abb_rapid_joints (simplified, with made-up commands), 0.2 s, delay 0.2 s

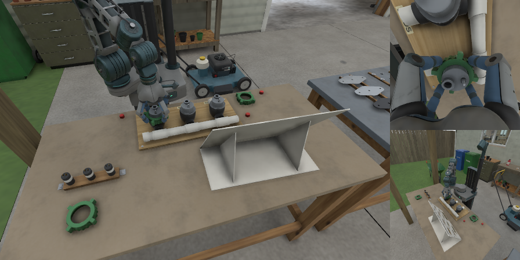R joints 51 -86 -11 140 0 51 92, 356 2 87, 0 0 -100, 54 -84 0, 81, tips 0 -51 157, 52 0 157, 0 50 157, -49 0 157. Torso joints 584. Base. Camera 1021 -12 647, -67 19 -72, 28 96 -1
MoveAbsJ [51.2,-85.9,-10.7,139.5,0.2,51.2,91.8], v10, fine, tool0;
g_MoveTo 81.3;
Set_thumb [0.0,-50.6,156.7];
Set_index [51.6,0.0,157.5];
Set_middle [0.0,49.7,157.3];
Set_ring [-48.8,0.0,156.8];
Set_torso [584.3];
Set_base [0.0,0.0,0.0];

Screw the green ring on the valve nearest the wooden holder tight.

MoveAbsJ [49.6,-85.1,-11.1,140.0,0.4,50.9,114.9], v40, fine, tool0;
g_MoveTo 66.6;
Set_thumb [0.0,-41.0,155.1];
Set_index [35.3,-1.0,154.9];
Set_middle [0.0,34.7,154.3];
Set_ring [-34.0,-1.0,153.8];
Set_base [0.1,0.0,0.0];
